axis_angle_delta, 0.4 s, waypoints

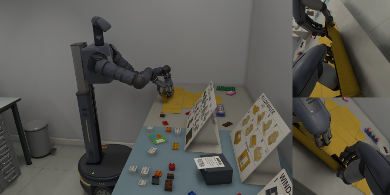R 510 8 64, 1 0 -100, 100 4 1, 16, tips 14 34 122, 21 66 124, 4 63 122, -13 67 122, -28 69 109. L 553 131 18, 17 -2 -99, 6 100 -1, 62, tips 15 -10 124, 21 -87 126, 4 -87 125, -12 -87 122, -28 -89 109. Base. Camera 547 -1776 726, -9 93 -36, 100 8 -5

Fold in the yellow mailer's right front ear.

right position: 0.0 -1.6 5.0; rotation: -0.02 -0.70 0.71 2.9; gripper: 4.7; thumb: 0.1 -1.9 0.2; index: 0.0 1.9 0.1; middle: 0.0 1.3 0.3; ring: 0.0 1.0 0.0; little: 0.1 1.0 0.0
left position: 0.0 -2.2 1.0; rotation: 0.20 0.93 -0.31 5.7; gripper: 7.5; thumb: 0.1 0.8 0.0; index: 0.1 -0.7 0.0; middle: 0.0 -0.6 0.0; ring: 0.0 -0.6 0.0; little: -0.1 -0.5 -0.2
base: 0.0 0.0 -0.1
